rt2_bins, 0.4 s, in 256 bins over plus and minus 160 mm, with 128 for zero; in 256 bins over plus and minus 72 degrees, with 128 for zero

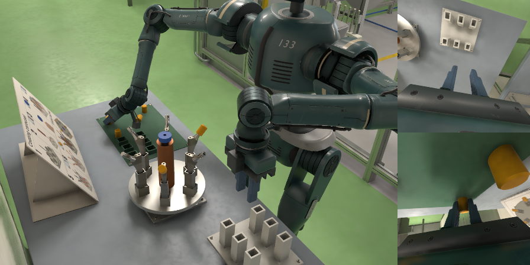R 417 -521 21, 28 -64 -71, 92 40 0, 20. L 471 299 293, 0 1 -100, 11 99 1, 31. Base. Camera 945 751 895, -50 -65 -57, -80 60 1

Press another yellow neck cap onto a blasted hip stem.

0 135 154 166 137 131 127 254 128 128 128 128 128 128 184 128 128 128
